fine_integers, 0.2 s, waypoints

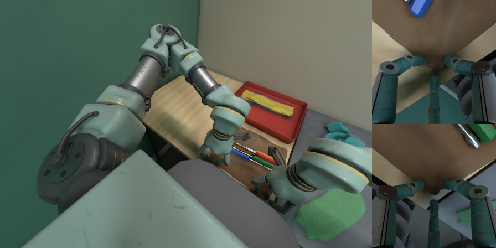R 320 -100 25, 0 0 -100, 26 -97 0, 40, tips 0 -28 147, 24 14 146, -24 14 147. L 320 105 25, 0 0 -100, -26 -97 0, 40, tips 0 28 146, 24 -14 146, -24 -14 146. Base. Camera 85 49 480, 49 41 -77, 64 -77 0
32048,-9993,2510,31138,4072,-33,4022,0,-2808,14659,2446,1409,14645,-2419,1413,14677,31999,10491,2529,31126,-4150,41,4008,0,2841,14649,2439,-1372,14645,-2416,-1359,14611,0,0,0

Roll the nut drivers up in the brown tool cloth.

32078,-10063,1799,31166,3893,-12,4062,0,-2865,14684,2511,1444,14645,-2381,1418,14677,31964,10507,1817,31149,-4020,31,4014,0,2769,14634,2435,-1357,14650,-2425,-1422,14632,1,2,2
